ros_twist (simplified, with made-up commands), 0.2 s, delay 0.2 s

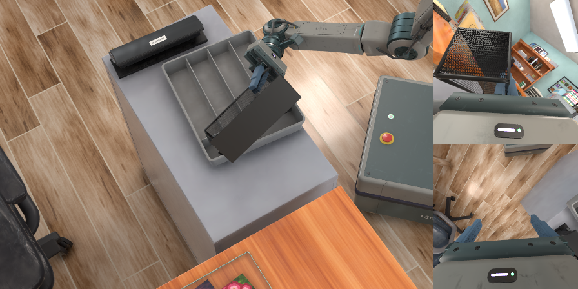R 600 -240 239, 0 0 -100, 0 100 0, 110. L 544 360 211, 4 98 19, 69 -17 70, 3. Camera 235 1351 1723, 21 -46 -86, -96 -27 -8

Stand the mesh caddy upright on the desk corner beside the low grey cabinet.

right_twist: {linear: {x: 0.000, y: 0.000, z: 0.000}, angular: {x: 0.00, y: 0.00, z: 0.00}}
right_gripper: {position: 0.110}
left_twist: {linear: {x: -0.119, y: 0.127, z: 0.030}, angular: {x: -0.15, y: -0.69, z: 0.12}}
left_gripper: {position: 0.000}
